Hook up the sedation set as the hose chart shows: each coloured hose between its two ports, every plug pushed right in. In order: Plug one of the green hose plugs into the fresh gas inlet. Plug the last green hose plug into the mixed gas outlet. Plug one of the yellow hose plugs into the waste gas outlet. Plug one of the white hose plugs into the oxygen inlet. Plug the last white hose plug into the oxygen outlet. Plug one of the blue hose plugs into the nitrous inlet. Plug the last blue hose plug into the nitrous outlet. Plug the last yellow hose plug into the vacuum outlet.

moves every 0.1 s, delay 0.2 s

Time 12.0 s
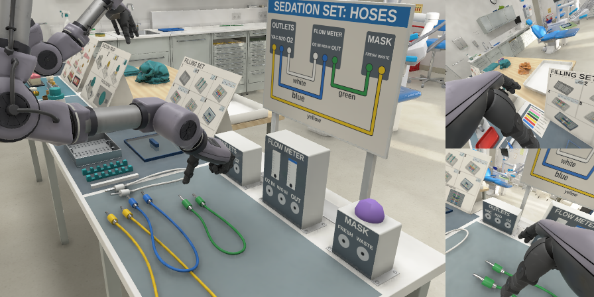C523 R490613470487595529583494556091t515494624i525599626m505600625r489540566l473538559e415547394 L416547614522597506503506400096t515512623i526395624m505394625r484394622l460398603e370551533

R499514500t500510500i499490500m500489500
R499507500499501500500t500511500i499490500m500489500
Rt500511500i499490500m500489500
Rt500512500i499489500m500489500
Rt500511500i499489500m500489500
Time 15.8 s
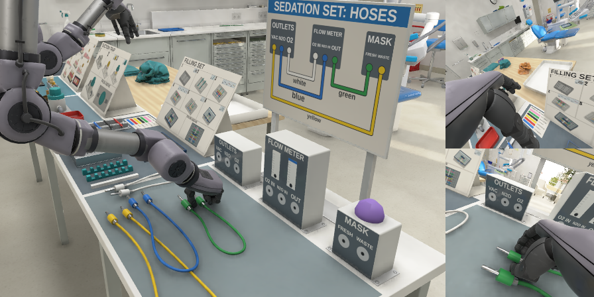C523 R486635477490595528585494552028t515526624i522568626m505568625r489540566l473538559e411553412 L416547614522597506503506400096t515512623i526395624m505394625r484394622l460398603e370551533

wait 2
Ri500498500m500499500
Rt500504500i499494500m500496500
Rm500495500
Rt500504500i499494499m500495500
Rt500504500i499493499m500495500
Rm500495500
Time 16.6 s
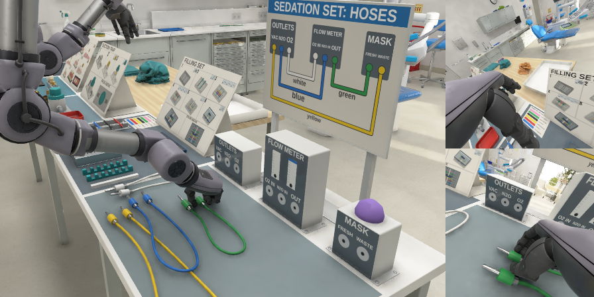C523 R486635477490595528585493552020t515529624i522563626m505564625r489540566l473538559e411553412 L416547614522597506503506400096t515512623i526395624m505394625r484394622l460398603e370551533

Rt500499500i500501500m500495500
Rm500495500
Rm500498500
Rt500509498i500495499m500498499r500500499
Rt501519495i499490498m500495497r500500497l500500497
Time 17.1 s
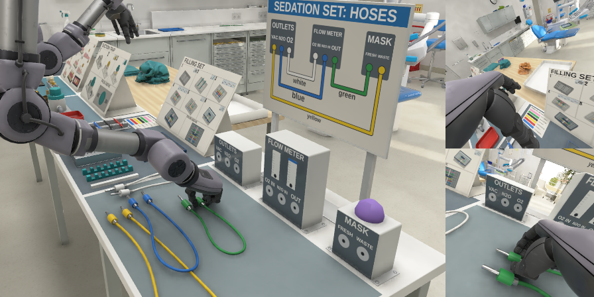C523 R486635477490595529585493552016t515528624i522561625m505558625r489540566l473538559e411553412 L416547614522597506503506400096t515512623i526395624m505394625r484394622l460398603e370551533

Rt502525492i499487496m500491495
Rt502522492m500490495r500500497
Rt502516495i499490497m500491497r500500497l500500498
Rt502514496i499491497m500492497l500500498
Rt502515495i499490496r500500497l500500498
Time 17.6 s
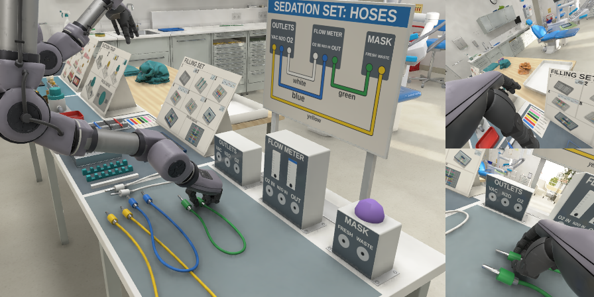C523 R486635477490595528585493552011t515533624i521559625m505559625r489540563l473538557e410553412 L416547614522597506503506400096t515512623i526395624m505394625r484394622l460398603e370551533

Rt502518494i499489496m500491496l500500498
Rt503522492i499488495m500490495r500501497l500501498
R500496499r500501497l500501498
R501489498500502500500l500501498
R503479496500504500500t503517495i499491497m500492497r500501498l500501498
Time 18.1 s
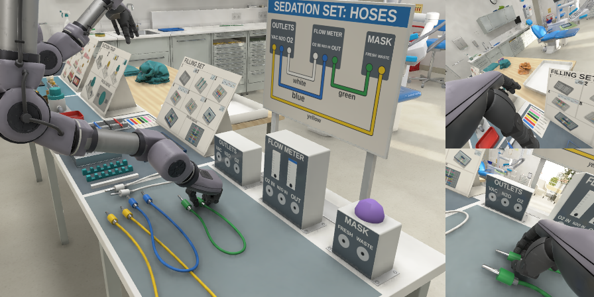C523 R486635477490595528585494552011t515532624i521558625m505558625r488541558l473538553e410553411 L416547614522597506503506400096t515512623i526395624m505394625r484394622l460398603e370551533

R505471493499506501500t502515495m500493497
R513468483498513503500r500502499l500501499
R521472472498519506500t502517494i499490496m500492496
R530477461498525508500t503520493i499489496m500491495
R536480454498530510500t503522492i499488495m500490495
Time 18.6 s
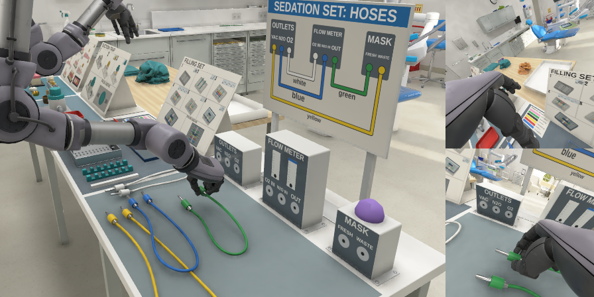C523 R490622471491596528592497539011t515532624i521559625m505558625r488543556l472540551e410550403 L416547614522597506503506400096t515512623i526395624m505394625r484394622l460398603e370551533

R538483450499532511500
R539485448499532511500
R539490448500533507500i499488496
R539496449500533502500
R536505448498533498500
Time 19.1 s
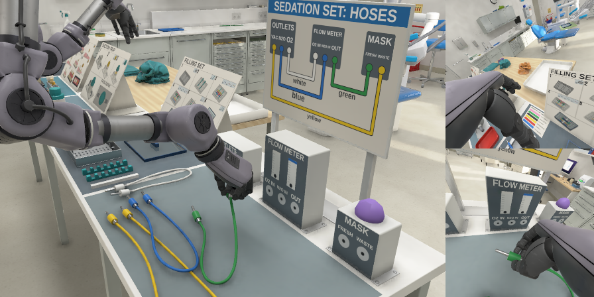C523 R510612446490594532597516484011t515532624i521558625m505558625r488543556l472540551e429541385 L416547614522597506503506400096t515512623i526395624m505394625r484394622l460398603e370551533

R535511450496533494500
R536515450494534493500
R536517452493533493500
R535517463494528494500
R532517475495523496500
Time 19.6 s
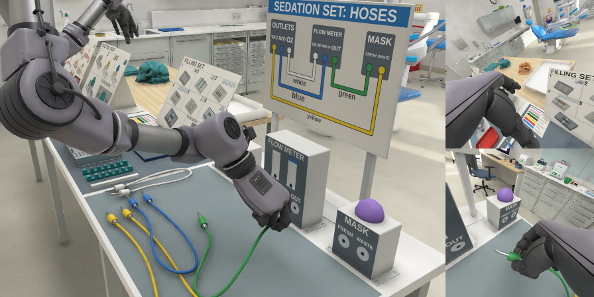C523 R531616419515595527571508430011t515532624i521558625m505558625r488543556l472540551e439541387 L416547614522597506503506400096t515512623i526395624m505394625r484394622l460398603e370551533

R524514489496516498500
R514510499498509499500
R506507502499504500500
Rt503517495i499490497m500493497
Rt503515495i499491496m500494497
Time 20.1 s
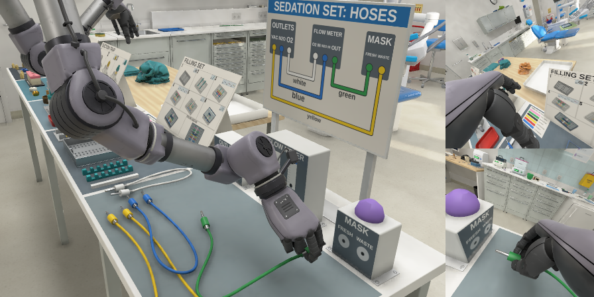C523 R544623410527595514546500411011t515532624i521558625m505558625r488543556l472540551e448546401 L416547614522597506503506400096t515512623i526395624m505394625r484394622l460398603e370551533

hold
hold
R506501503
R512502506
R519501511
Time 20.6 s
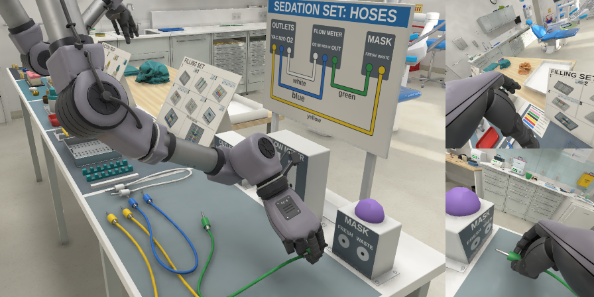C523 R544623410527595514546500411011t515532624i521558625m505558625r488543556l472540551e449546402 L416547614522597506503506400096t515512623i526395624m505394625r484394622l460398603e370551533

R521502512499499500500
R520502511
R515501508t502516495
R509500505t502515495i499491497
R505500503
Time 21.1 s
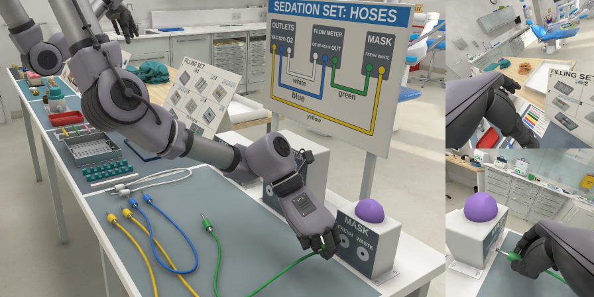C523 R554625416526596513547499412011t515532624i521558625m505558625r488543556l472540551e457547413 L416547614522597506503506400096t515512623i526395624m505394625r484394622l460398603e370551533

hold
hold
hold
R504498503t503521493i499488496m500491496
R509497506501500499500t503522492i499487495
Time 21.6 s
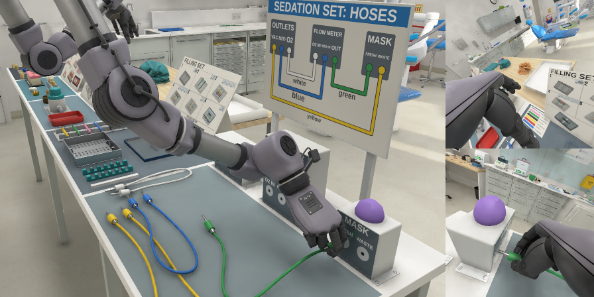C523 R556625417526596513547499412011t515532624i521559625m505558625r488543556l472540551e458547415 L416547614522597506503506400096t515512623i526395624m505394625r484394622l460398603e370551533

R510497508t503523492i499486495m500490496
R511496509t504526490i499485494m500488495
R512496511501500499500t505529488i499483493m500487494
R512495512502500498500t506532486i498481492m500485492
R514494513502500497500
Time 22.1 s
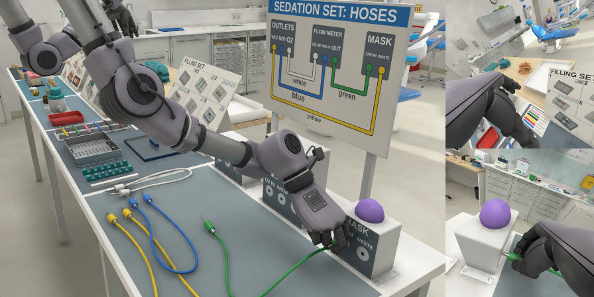C523 R559624418526596513546499411010t514533624i521558625m505558625r488543556l472540551e461546418 L416548614522597506503506400096t515512623i526395624m505394625r484394622l460398603e370551533

R515494515t505532485i499483493
R517494515
R514496513
R512495512
R512495512
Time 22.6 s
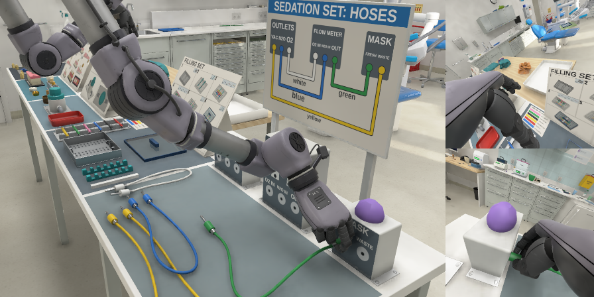C523 R561624420527595513545499411009t513535624i521558626m505559625r488543556l472540551e464545422 L415548613522597506503506400096t515512623i526395624m505394625r484394622l460398603e370551533

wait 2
R510496510t503516495i499491497m500491497
R508497507502498499500t500499500i500499500m500499500
R506498505i500501500m500501500
R503499504501499499500
R497502499500499501500t501500500i500501500m500499499
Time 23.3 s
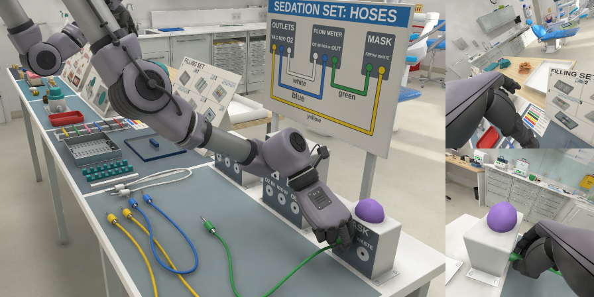C523 R562624421527595514546500411013t512533624i522559626m505562626r488543556l472540551e464545422 L416548614522597506503506400096t515512623i526395624m505394625r484394622l460398603e370551533

R495502497t500499500i500501500m500499499
R494497495499498500500t500495500i500505500m500503499
R492490496499497500500t501491500i501510499m500507499r500498504l500499504
R489480500500494500500t502493500i501507499r500499505l501497505
R483473506500490500500t502497500i500504500m500503500r500499505l501498506
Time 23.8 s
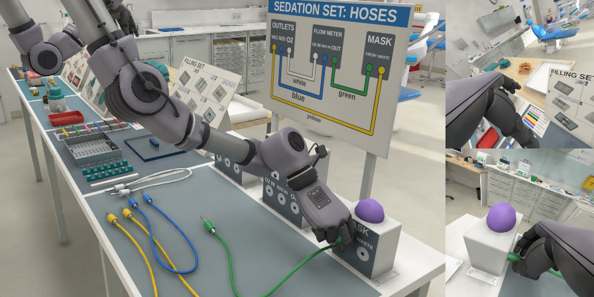C523 R560622419526595514549499413022t513528624i522565626m505565625r488543556l472540551e461546417 L416547614522597506503506400096t515512623i526395624m505394625r484394622l460398603e370551533

R473471518500485500500r500499506l500499505
R467470530500480500500
R463472538500477500500i500499500r500499504l500500502
R463474539500476499500r500499502
R467479536501473499500t500500501
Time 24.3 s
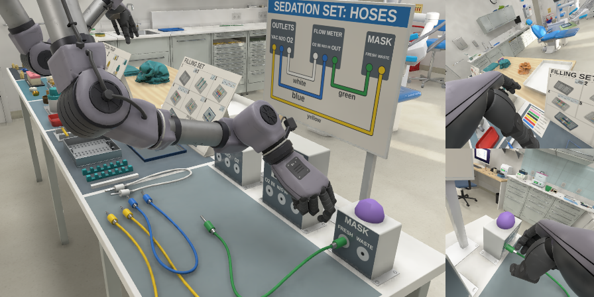C523 R545607431522595520572498431029t515525624i522569626m505568625r489541565l473538559e446546398 L416547614522597506503506400096t515512623i526395624m505394625r484394622l460398603e370551533

R472484532501470499500
R478490526501467499500
R481494522501466499500
R482495520501466499500
R482495521501465499500
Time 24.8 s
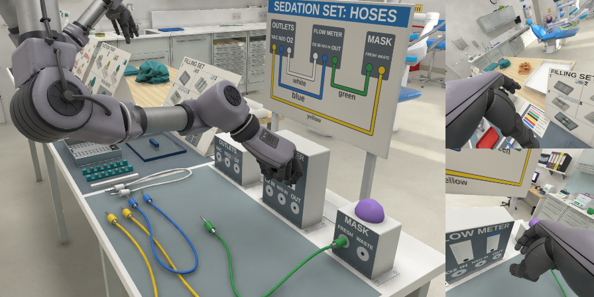C523 R530599447510595529598496480028t515525625i522568625m505568625r489540566l473538559e437541387 L416547614522597506503506400096t515512623i526395624m505394625r484394622l460398603e370551533

R482495521501465499500
R483495521502466500500
R484495521502467500500
R485495519501470499500
R488496515501478500500
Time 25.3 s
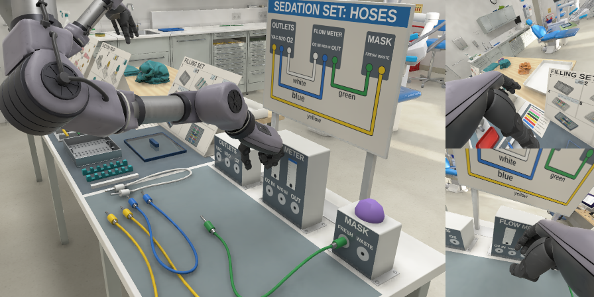C523 R519596458491595531591495542028t515525625i522568625m505568625r489540566l473538559e442534379 L416547614522597506503506400096t515512623i526395624m505394625r484394622l460398603e370551533

R492497511501486500500
R496498506501493500500
hold
hold
hold
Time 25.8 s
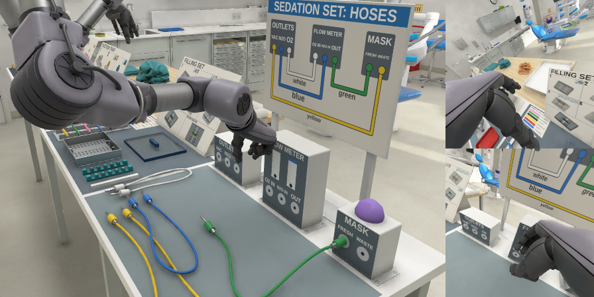C523 R514595463485594529578494562028t515525625i522568625m505568625r489540566l473538559e445533378 L416547614522597506503506400096t515512623i526395624m505394625r484394622l460398603e370551533

B499500499
B490502490
B476506475
B465510463
B463511460
B471509469
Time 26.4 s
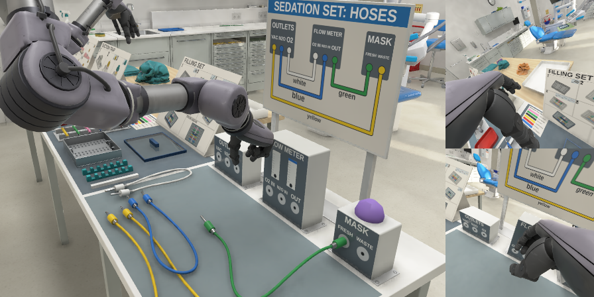C523 R509595453486594530581494558028t515525625i522568625m505568625r489540566l473538559e432533370 L417547609522597505498506400096t515512623i526395624m505394625r484394622l460398603e366551529

B486504486
hold
hold
hold
hold
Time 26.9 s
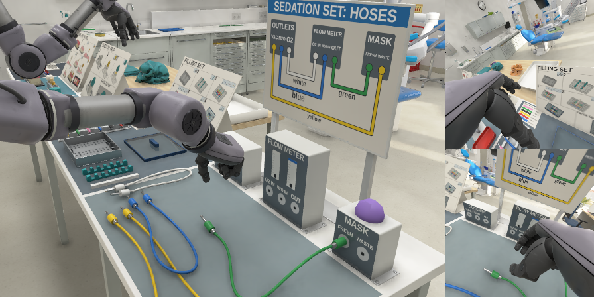C523 R498595439488594531585493552028t515525625i522568625m505568625r489540566l473538559e419533364 L418547601523597504491506401096t515512623i526395624m505394625r484394622l460398603e362551526

hold
hold
R500504500e500504500 L500504500e500504500
R500512500e500512500 L500512500e500512500
R500519500e500519500 L500519500e500519500
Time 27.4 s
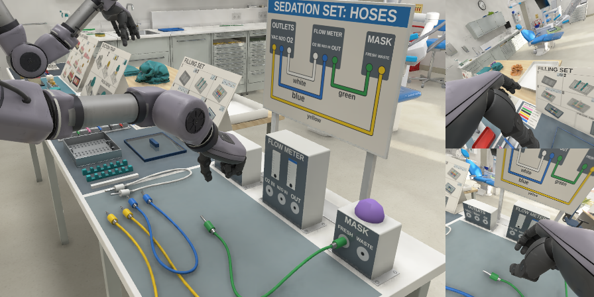C523 R498596439488594531585494552028t515525625i522568625m505568625r489540566l473538559e419533364 L418548601523597504491506401096t515512623i526395624m505394625r484394622l460398603e363552526

R500525500e499524502 L500525500e498522499
R500526500e498524503 L500526500e497522498
R499524500e499523502 L500524500e498521499
R500520500e500521500 L500520500e500521500
R500521500e500521500 L500520500e500521500
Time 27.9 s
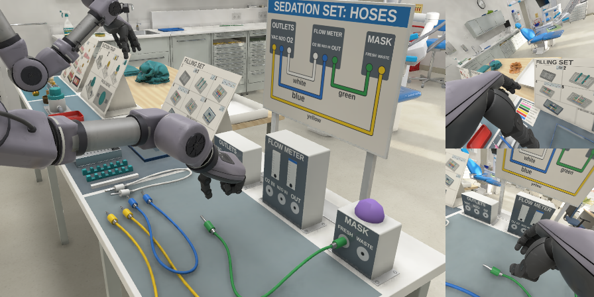C523 R498608439488594531585494552028t515525625i522568625m505568625r489540566l473538559e419545365 L418561601522597504491506401096t515512623i526395624m505394625r484394622l460398603e362563525

R500521500e500521500 L500520500e500520500
R500520500e500520500 L500520500e500520500
R500516500e502517497 L500517500e502519501
R500509500e503511495 L500509500e504515503
hold
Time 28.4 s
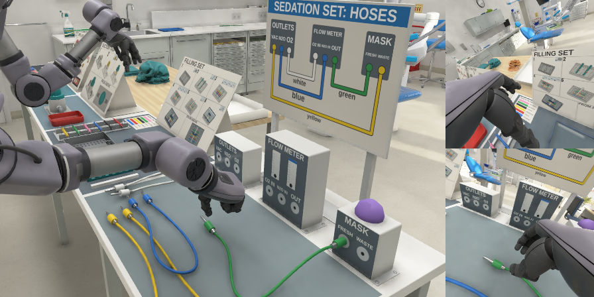C523 R498619439488594531585494552028t515525625i522568625m505568625r489540566l473538559e419556364 L418571601522597504491506401096t515512623i526395624m505394625r484394622l460398603e362574525

hold
hold
hold
R500501501
R499507504501499500500
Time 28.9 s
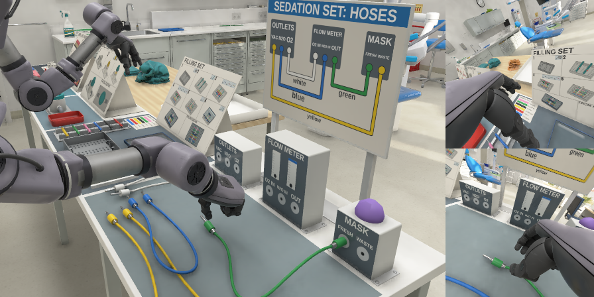C523 R498619439488594531585494552028t515525625i522568625m505568625r489540566l473538559e419557364 L418572601523597504491506401096t515512623i526395624m505394625r484394622l460398603e363576526

R497515507501498501500
R494524511502498502500
R493528514502497502500
R494526512502498501500
R496520508501499500500
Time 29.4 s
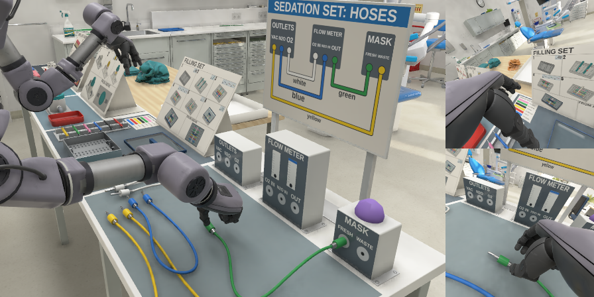C523 R495629444485593533583494555028t515525625i522568625m505568625r489540566l473538559e416564372 L418572601522597504491506401096t515512623i526395624m505394625r484394622l460398603e363576526

R498514504
R499509502
hold
R499503500
hold
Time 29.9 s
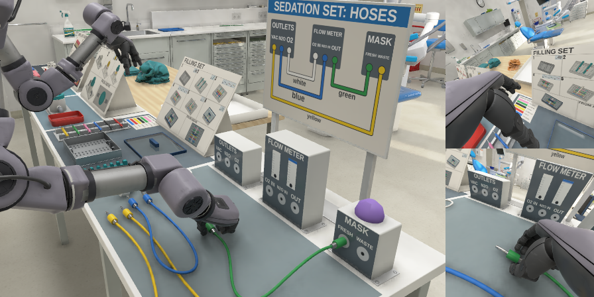C523 R495635447485593533583494556028t515525625i522568625m505568625r489540566l473538559e414568378 L418572601523597504491506401096t515512623i526395624m505394625r484394622l460398603e363576526

Rt499501499
Rt499503500i500498500m500499501
Rt500506500i499495500m500496501
Rt500505500i499495500 L500500500
Rt500506500i499494500m500496501
R497503499t500505500i499494500m500495500
Rt500505500i499494500m500495500
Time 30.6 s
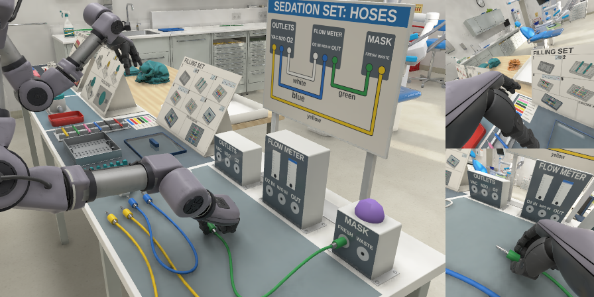C523 R495635447485593534583493556019t515530625i522563626m505565625r489540566l473538559e414568378 L418572601523597504491506401096t515512623i526395624m505394625r484394622l460398603e363576526

Rt500500499i500499500m500494500
Ri500500499m500495500
Rm500495500
Rm500495500
Rt501500500m500495500
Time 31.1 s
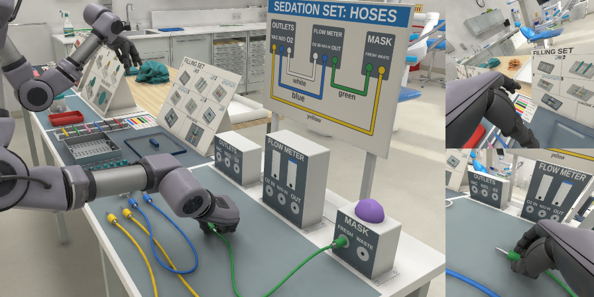C523 R495635447485593534583493556015t515530624i522561626m505559625r489540566l473538559e414568378 L418572601523597504491506401096t515512623i526395624m505394625r484394622l460398603e363576526

Rt501505499i500497499m500499499
Rt501514496i499493498m500496497r500500498l500500498
Rt501522493i499490497m500492496r500500497
Rt502521492i499489496m500490496l500500497
Rt502520493r500500497
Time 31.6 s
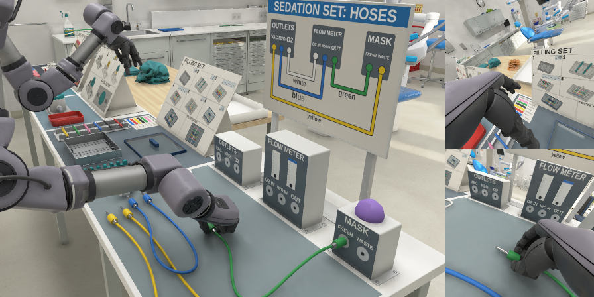C523 R495635447485593534583493556011t515533624i522560625m505557624r489540564l473538558e414568378 L418572601523597504491506401096t515512623i526395624m505394625r484394622l460398603e363576526

Ri499488496r500500497l500500498
Rl500500498
Rr500500497l500500498
R498502499
R499497498500501501500r500501497l500501498
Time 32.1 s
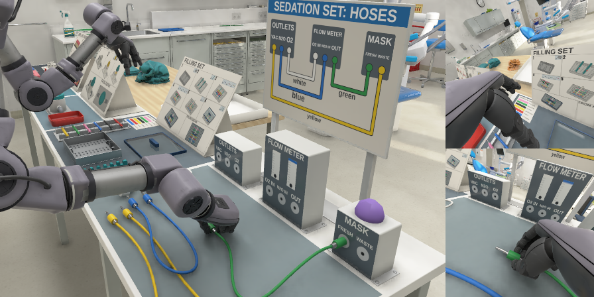C523 R495635447485593534583493556010t515533624i522560625m505557624r489540560l473538554e414568378 L418572601523597504491506401096t515512623i526395624m505394625r484394622l460398603e363576526

R500490497500502501500
R502479497499504500500t502517494i499491496m500492496r500501498l500501498
R504472496499507501500t501514495i499492497m500494497r500501499
R507474495498512502500r500501499l500501499
R510481495497518502500t502516495m500493497r500502499
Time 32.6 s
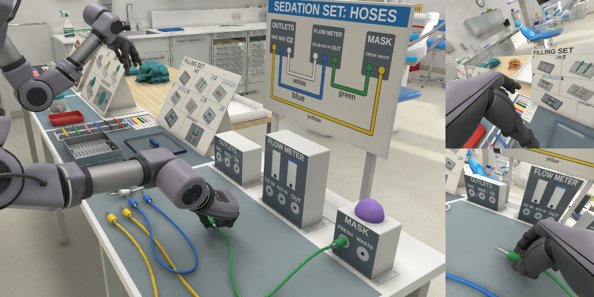C523 R495627445486593534586495550011t515533624i522560625m505557625r488541557l473539552e414565373 L418572601523597504491506401096t515512623i526395624m505394625r484394622l460398603e363576526

R514488496496525502500t502519494i499490497m500492496l500501499
R516495497496530503500t503521492i499489496m500491495l500501499
R517498497496532504500
R518499497496533505500
R519499497497532506500t503520493
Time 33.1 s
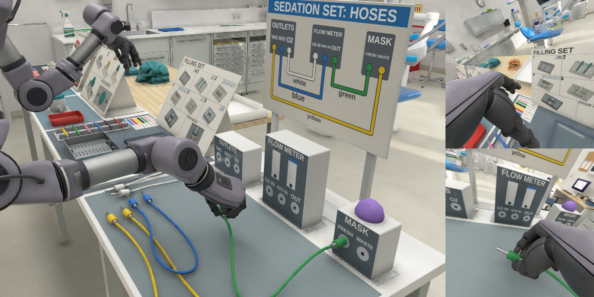C523 R503621443496595532600502506010t515533624i522559625m505557624r488543556l472540551e411571381 L418572601523597504491506401096t515512623i526395624m505394625r484394622l460398603e363576526

R519499497497532506500
R519499497497533506500
R518500498498532506500
R518500498499532506500
R519500498500531506500
